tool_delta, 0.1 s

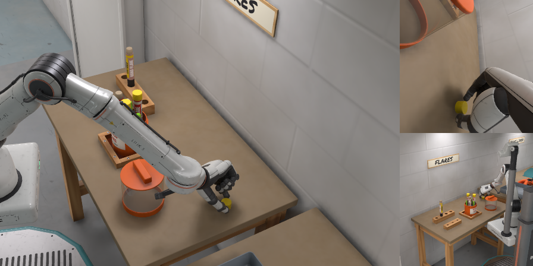R 132 1166 1048, 54 84 -6, 9 1 100, 21, tips 21 36 176, 22 96 178, 9 61 105, -14 57 94, -30 55 84. Camera 1192, 3 65 76, 100 -5 0

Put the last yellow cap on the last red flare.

R501500501500500500495t500502500i500495500m500500500r500500500l500500500
